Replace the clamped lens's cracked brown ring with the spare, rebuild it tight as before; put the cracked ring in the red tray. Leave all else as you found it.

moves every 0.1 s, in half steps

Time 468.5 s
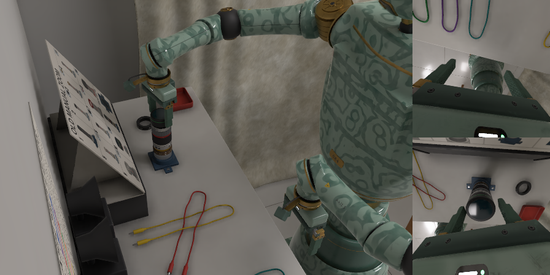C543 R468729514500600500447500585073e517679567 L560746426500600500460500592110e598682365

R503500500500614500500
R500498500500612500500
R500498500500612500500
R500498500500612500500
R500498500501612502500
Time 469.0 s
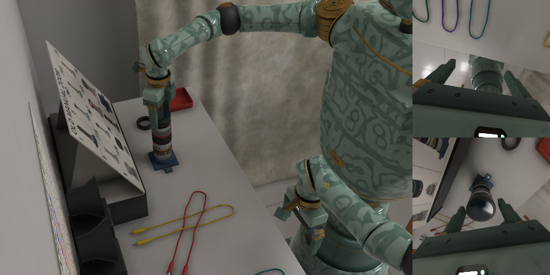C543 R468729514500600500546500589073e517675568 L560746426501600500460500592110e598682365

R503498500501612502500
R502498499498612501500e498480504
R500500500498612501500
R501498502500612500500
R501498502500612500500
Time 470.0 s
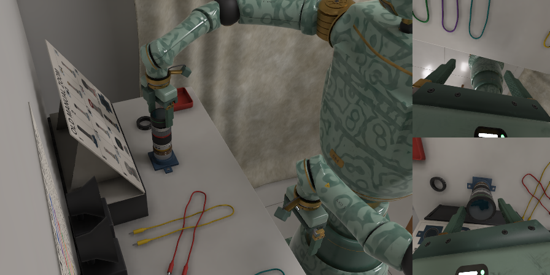C543 R468729514500600500565500424073e516668569 L560746426500600500460500592110e598682365

R501498502500612500500
R502498499500612500500
R502498499500612500500
R501498502500612500500e499478498
R500498500498612501500
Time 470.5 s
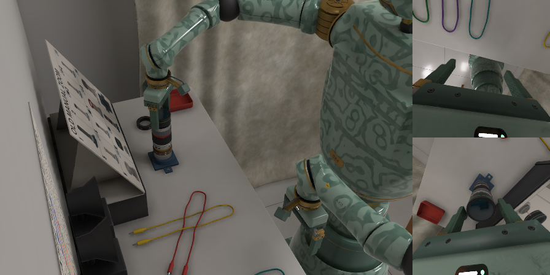C543 R468729514500600501459501409073e515664568 L560746426500600500460500592110e598682365

R502498499498612501500
R503500500500612500500
R500498500500602500460
R500500500500566500460
R500498500500520500460
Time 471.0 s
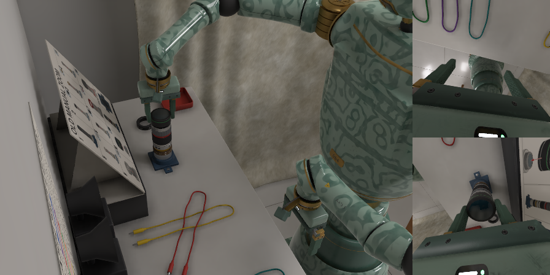C543 R468729514500600500403500475058e515660568 L560746426500600500460500592110e598681365

R500498500500484500490
R500498500500460500490
R500498500500430500490
R500498500500402500500
R500498500500390500500
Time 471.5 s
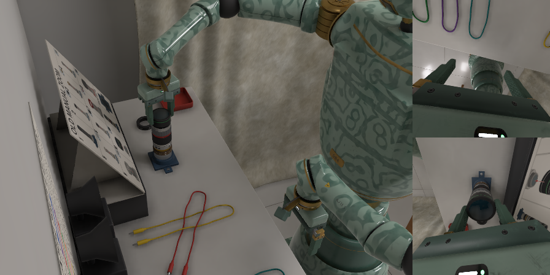C543 R468729514500600500425500433058e515662568 L560746426500600500460500592110e598681365

R500498500500390500500
R500498500500388500500
R500498500500388500500
R500498500500388500500
R500498500500388500500
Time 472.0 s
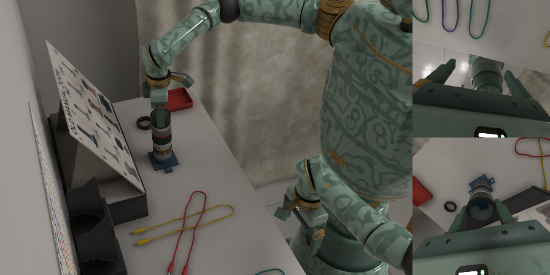C543 R468729514500600500508500400058e516667569 L560746426500600500460500592110e598681365

R500498500500388500500
R500498500500388500500e500506500
R500498500500388500500
R500498500500388500500
R500498500500388500500
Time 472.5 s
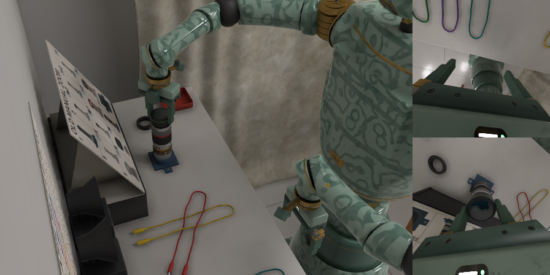C543 R468729514500600500589500455058e516670569 L560746426500600500460500592110e598682365

R500498500500388500500
R500498500500388500500
R500498500500388500500
R500498500500388500500
R500498500500388500500
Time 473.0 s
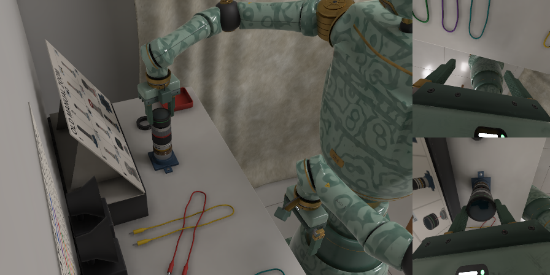C543 R468729514500600499578500562058e517674569 L560746426500600500460500592110e598682365

R500498500500388500500
R500498500501388502500
R500498500501388502500
R500498500500388500500
R500498500500388500500
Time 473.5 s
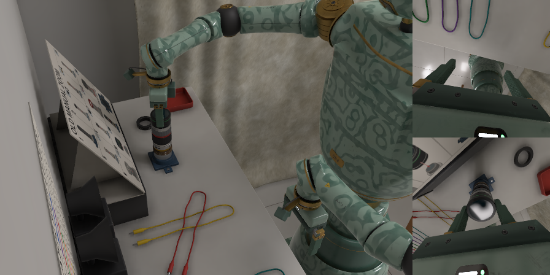C543 R468729514500600499488501599058e517677568 L560746426500600500460500592110e598682365

R500498500500388500500
R500498500500388500500
R500498500500396500500
R500498500500434500500
R500498500500474500500
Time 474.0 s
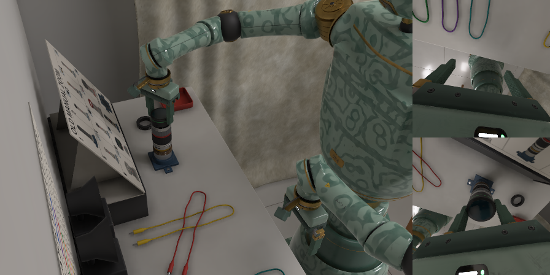C543 R468729514501600500416501555058e518681567 L560746426500600500460500592110e598682365

hold
hold
R500498500500518500515
R500498500500542500500
R500498500500572500500
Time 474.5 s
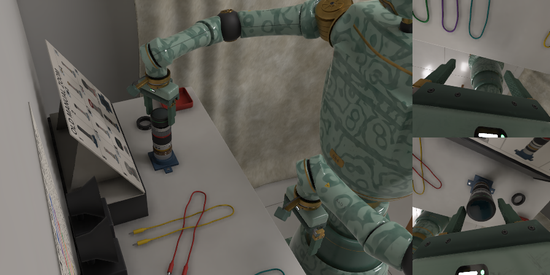C543 R468729514501600500418501558072e518680567 L560746426500600500460500592110e598682365

R503500500500598500500
R503500500501610502500
R503498500501610502500
R500498500498612501500
R500498500498612501500e496480505
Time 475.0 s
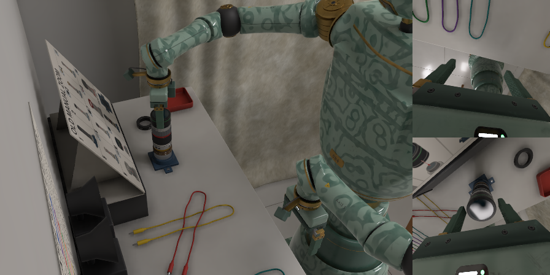C543 R468729514500600500506500600073e517677568 L560746426500600500460500592110e598682365

R501500502500612500500
R500498500500612500500
R502498499500610500500
R502500499500612500500
R501498502500612500500
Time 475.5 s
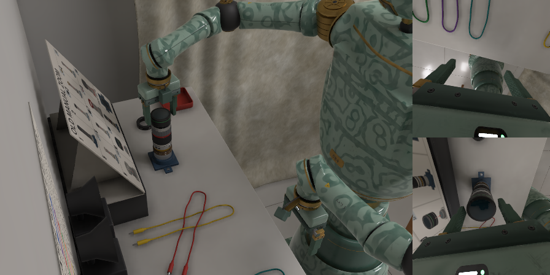C543 R468729514500600500588500547073e516673568 L560746426500600500460500592110e598682365

R501498502500614500500
R500498500498612501500
R502500499498612501500
R501498502500612500500
R501498502500612500500
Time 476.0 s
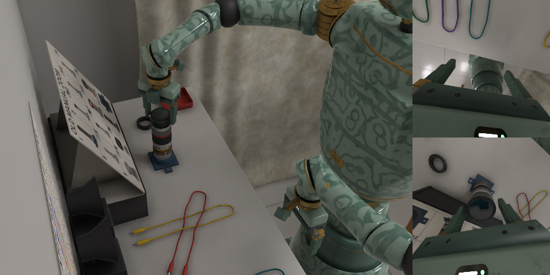C543 R468729514500600500585501448073e516669569 L560746426500600500460500592110e598682365

R500498500500612500500
R502500499500612500500
R500500500498612501500e497480500
R501500502498612501500
R501498502500612500500
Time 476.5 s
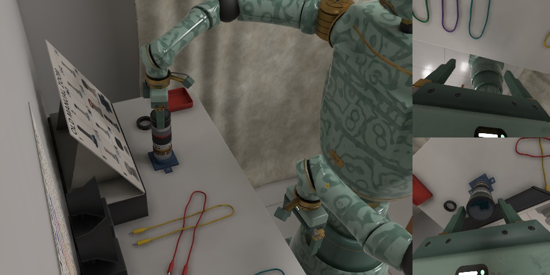C543 R468729514500600500499500400073e515665569 L560746426501600500460500592110e598682365

R503498500500610500500
R502498499498612501500
R500498500498612501500
R501498502499612498500
R500498500500606500460
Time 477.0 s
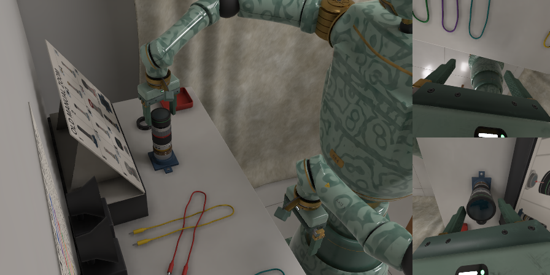C543 R468729514500600500420500441073e515661568 L560746426500600500460500592110e598682365

R500500500500566500460
R502498499500520500460
R502498499500484500490
R502498499500460500490
R502498499500430500490
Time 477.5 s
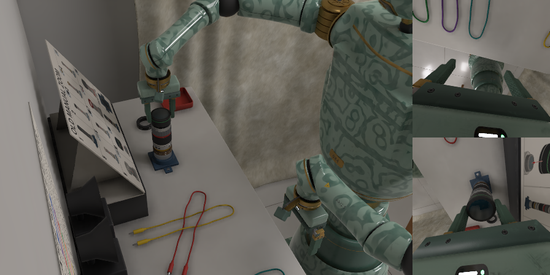C543 R468729514501600501405501468058e515661568 L560746426501600500460500592110e598682365

R502498499500402500500
R502498499500390500500
R502498499499388498500
R502498499499388498500e501508502
R502498499500390500500
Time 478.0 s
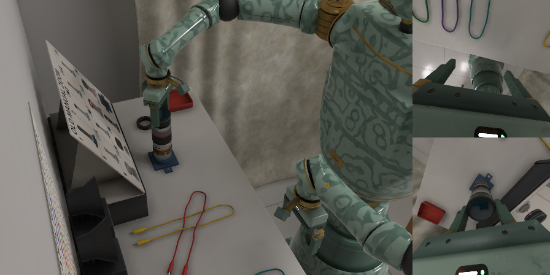C543 R468729514500600500478500403058e515664568 L560746426501600500460500592110e598682365

R503498500500388500500
R503498500500388500500
R501498502500388500500
R501498502500388500500
R500498500500388500500
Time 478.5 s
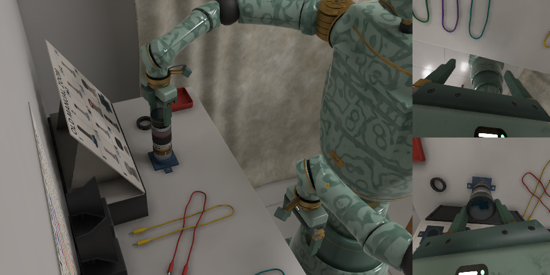C543 R468729514500600500564500423058e516668569 L560746426500600500460500592110e598682365

R500498500500388500500
R500498500500388500500
R501498502500388500500
R501498502500388500500
R501498502502388499500
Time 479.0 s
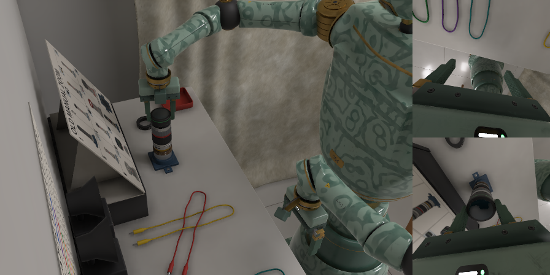C543 R468729514500600499597500526058e516672569 L560746426500600500460500592110e598682365

R500498500502388499500
R500498500500388500500
R500498500500388500500
R500498500501388502500e500506497
R500498500501390502500
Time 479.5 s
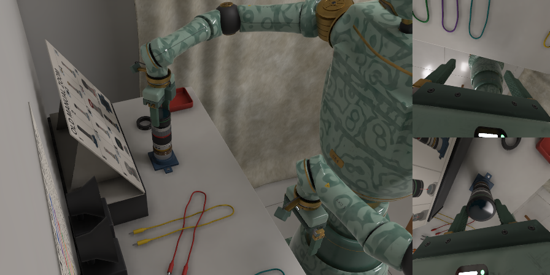C543 R468729514500600499537501593058e517676568 L560746426500600500460500592110e598682365

R500498500500390500500
R500498500502388499500
R500498500500386500500
R500498500501388502500
R500498500501396502500
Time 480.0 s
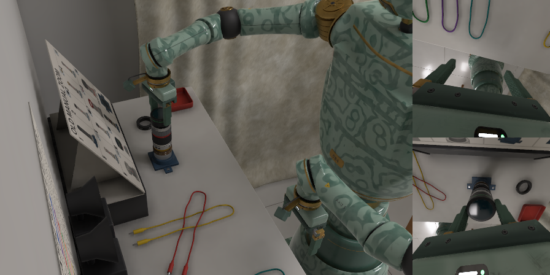C543 R468729514501600500432501573058e517679567 L560746426501600500460500592110e598682365

R500498500500434500500
hold
hold
hold
R500498500500518500515
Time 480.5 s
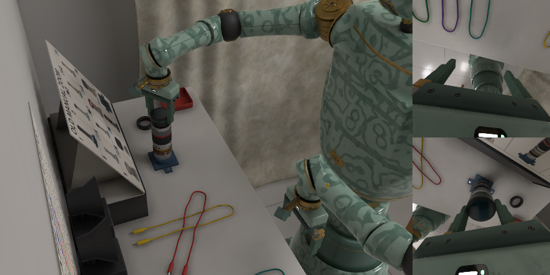C543 R468729514501600500414501551058e518680567 L560746426500600500460500592110e598682365

R500498500500540500500
R502500499501570502500
R502500499501596502500
R500498500498608501500
R501498502498610501500
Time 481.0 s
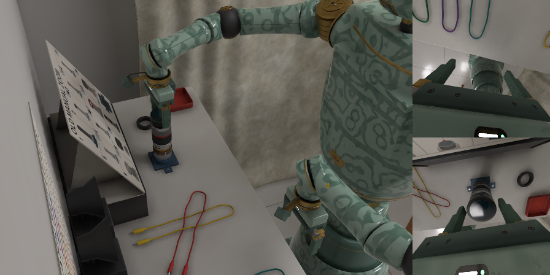C543 R468729514500600500455500590073e517678567 L560746426500600500460500592110e598682365

R501498502500610500500
R501500502500610500500
R500498500500610500500
R502498499500610500500
R502498499500610500500
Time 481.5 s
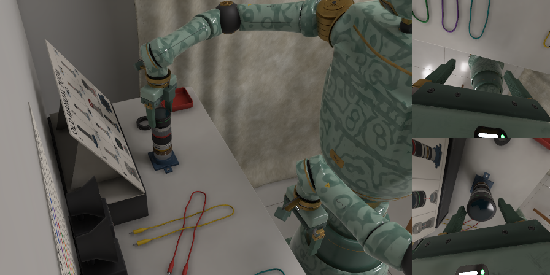C543 R468729514500600500561500580073e517674568 L560746426500600500460500592110e598682365

R501500502500610500500
R501500502500610500500
R500498500500612500500
R500498500500610500500
R500498500500610500500
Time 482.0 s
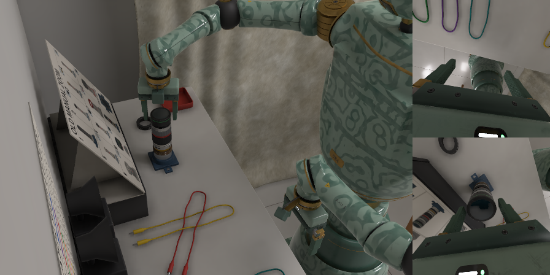C543 R468729514500600500600500490073e516671568 L560746426500600500460500592110e598682365

R501500502500610500500
R501498502500602500460e498480501
R503498500500564500460
R502498499500520500460
R500498500500486500490
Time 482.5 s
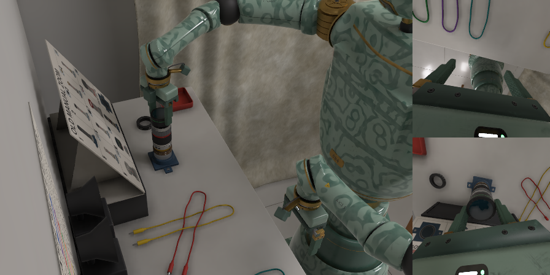C543 R468729514500600500571500429058e516668569 L560746426500600500460500592110e598682365

R500498500500462500490
R500498500500430500490
R500498500500404500500
R500496500500392500500
R500496500500390500500
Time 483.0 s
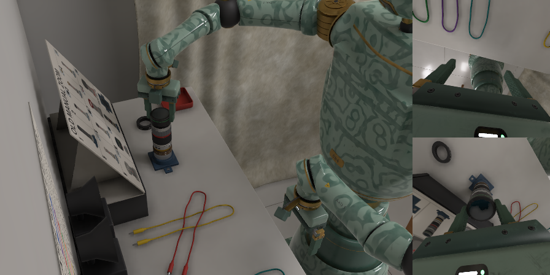C543 R468729514500600500598500479058e516670569 L560746426500600500460500592110e598682365

R500496500500388500500
R500496500500390500500
R500496500500390500500
R500496500500390500500
R500494500500390500500
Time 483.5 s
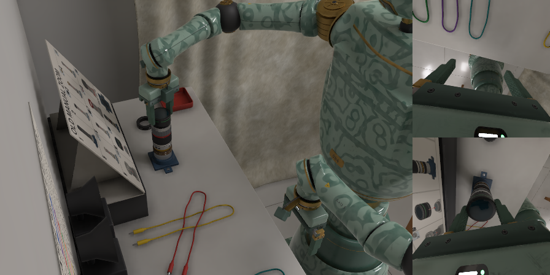C543 R468729514500600500562500578058e517674568 L560746426500600500460500592110e598682365

R500494500500390500500
R500494500500390500500
R500494500500390500500
R500494500500390500500
R500494500500390500500
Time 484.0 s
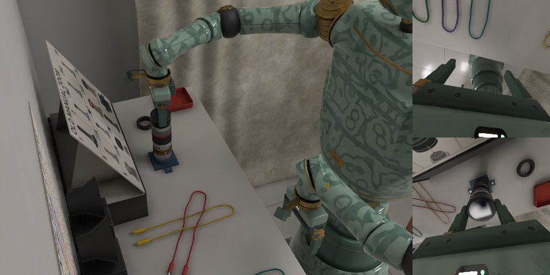C543 R468729514501600500476501597058e517678567 L560746426501600500460500592110e598681365

R503496500500390500500
R503500500500398500500
R502498499500434500500
R502498499500476500500
R501498502500496500500
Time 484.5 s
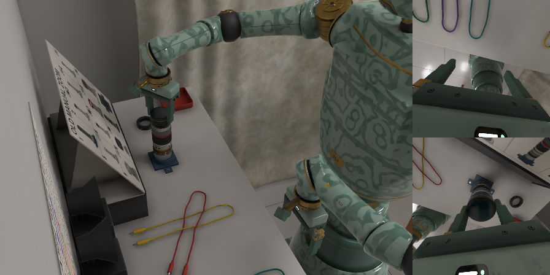C543 R468728514500600500414501551058e518681566 L560746426501600500460500592110e598682365

hold
hold
hold
hold
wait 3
R502488499
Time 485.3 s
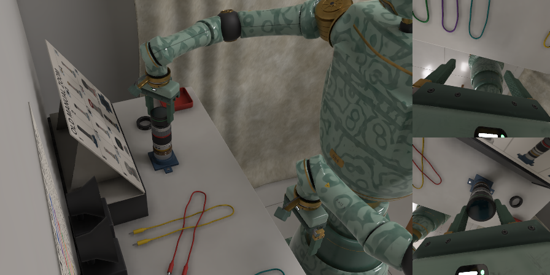C543 R468728514500600500414501551058e518681567 L560746426500600500460500592110e598682365

R503476500
R505464504500506500500
R508460511500514500500
R517474529500536500500
R528496549500558500500
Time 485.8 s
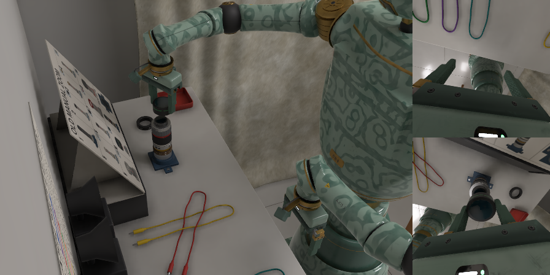C543 R471721518500600500425500566058e518676571 L560746426501600501460500592110e598682365

R537518568500578500500
R543534576499590498500
R544550574499598498500
R541560570500598500500
R535570562502598499500
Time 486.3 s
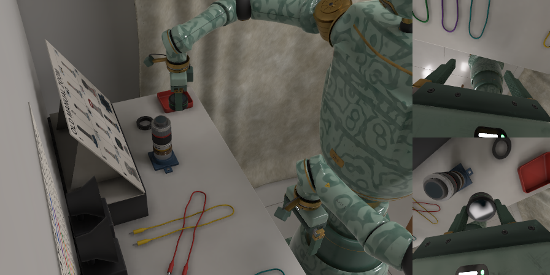C543 R481733537500600500500500600058e529675589 L560746426500600501460500592110e598682365

R531576554500598500500
R529582551500598500500
R528582549500598500500
R528582549500596500500
R527578545500588500500e519500518
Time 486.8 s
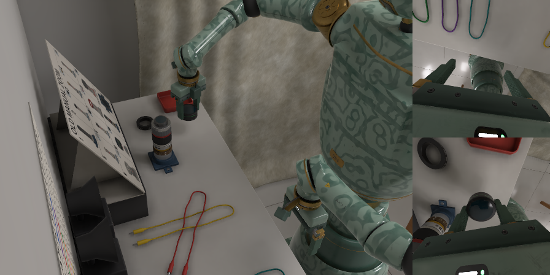C543 R488753549500600500572500569058e537677597 L560746426500600501460500592110e598682365

R522570536501570502500
R515558526501550502500
R508546514500528500500
R504536505
R501524502
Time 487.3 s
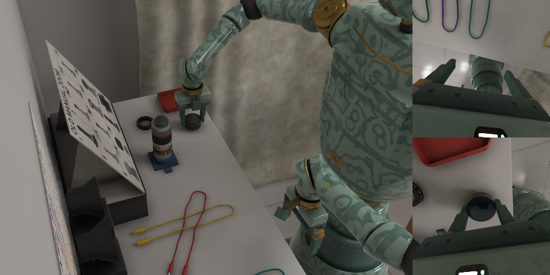C543 R491768555500600500594500535058e539679598 L560746426500600500460500592110e598682365

R500514500
R500504500
R502500499
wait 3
R500502500
R500504500
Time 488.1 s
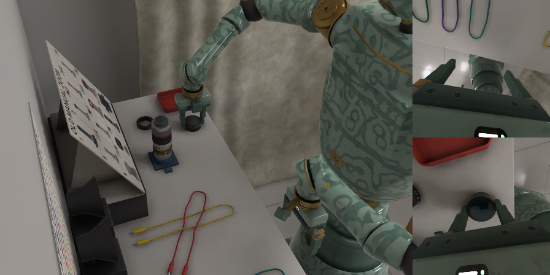C543 R491770555500600500593500535058e539681597 L560746426500600500460500592110e598682365

R500498500
hold
hold
hold
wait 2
R502500499500500500522
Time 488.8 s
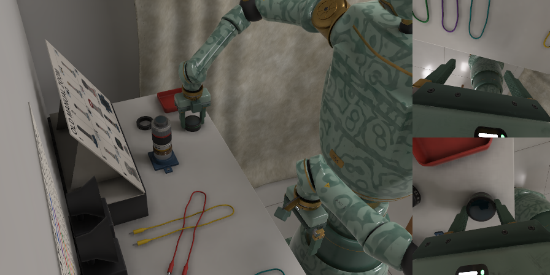C543 R491770555500600500593500535058e539681597 L560746426500600500460500592110e598682365

hold
hold
R501498502
hold
R500492500
R500482500
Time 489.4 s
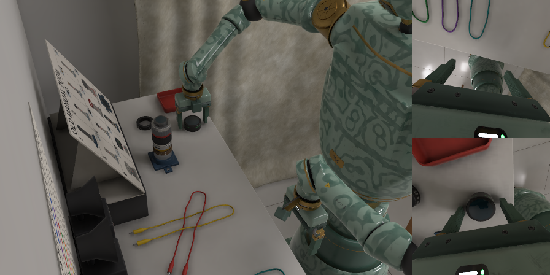C543 R491770555500600500593500535080e539680597 L560746426500600500460500592110e598682365

R498464497500512500500
R496446491500530500500
R491436482500554500500
R486434475500578500500
R484434469500594500500
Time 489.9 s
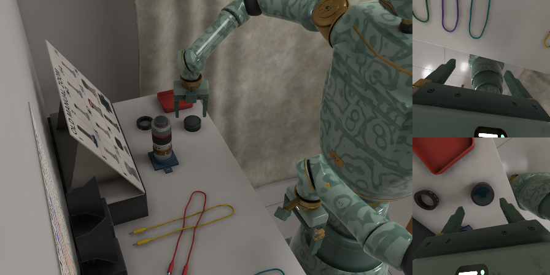C543 R489756551500600500600500499080e538676599 L560746426500600500460500592110e598682365

R483436468500600500500
R482436466500602500500
R482434466500602500500
R482434466500602500500
R482434466500602500500
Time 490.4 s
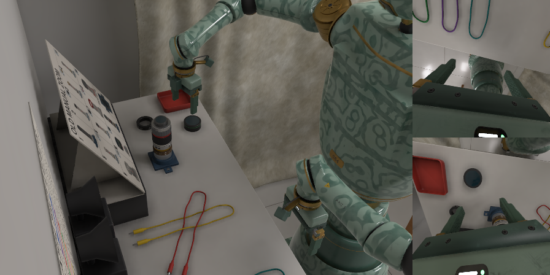C543 R485741544499600500567501425080e534673595 L560746426501600500460500592110e598682365

R482436466500602500500
R482438466500602500500
R481446462500602500500
R476458455500602500500e466478463
R472476446498602501500
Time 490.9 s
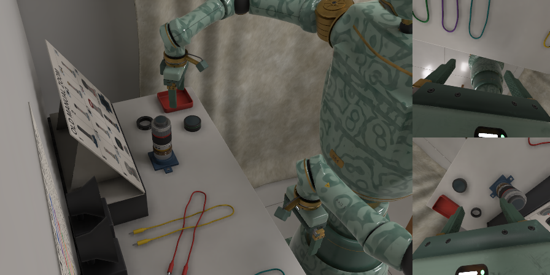C543 R479725534500600501479501402080e526668587 L560746426500600500460500592110e598682365

R467490440498602501500
R466498435500600500500
R464500437500598500500
R472514446498582501500
R481530462500558503500
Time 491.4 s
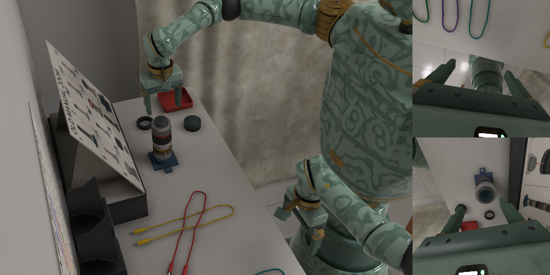C543 R470724517501600500408501462080e517667572 L560746426500600500460500592110e598682365

R490542480500534503500
R495548494
R500540500
R501526502500500500460
R501512502500500500460
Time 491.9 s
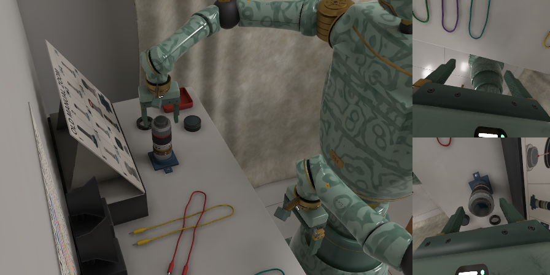C543 R468734514501600500403501477066e516671568 L560746426500600500460500592110e598682365

R501504502500500500460
R500502500498498501490
R502502499498498501490
R501502502500500500490
hold
hold
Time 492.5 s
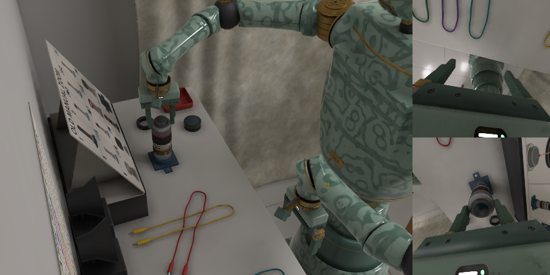C543 R468734514501600500403501477056e516671568 L560746426500600500460500592110e598682365

hold
hold
R502502499500482500500
R502502499500458500500
R500502500500426500500
R501502502500402500500
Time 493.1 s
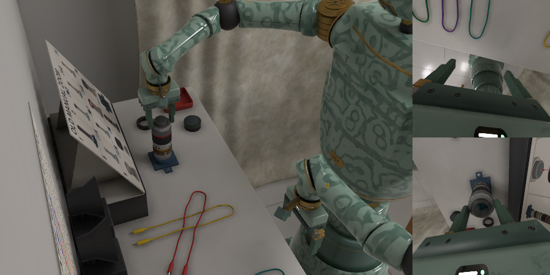C543 R468734514500600500413501450056e516672568 L560746426500600500460500592110e598682365

R501502502500390500500
R501502502500386500500
R500502500500386500500
R500502500500386500500
R500502500500386500500
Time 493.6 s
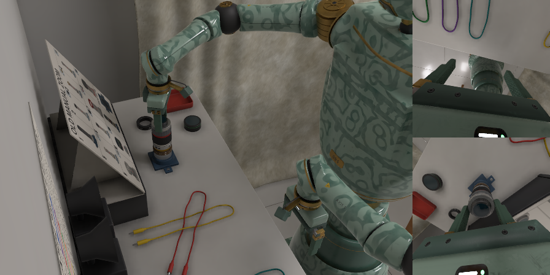C543 R468734514500600500497500400056e517675568 L560746426500600500460500592110e598682365

R500502500500386500500
R500502500500388500500
R500502500500388500500
R500502500500386500500
R500502500500386500500
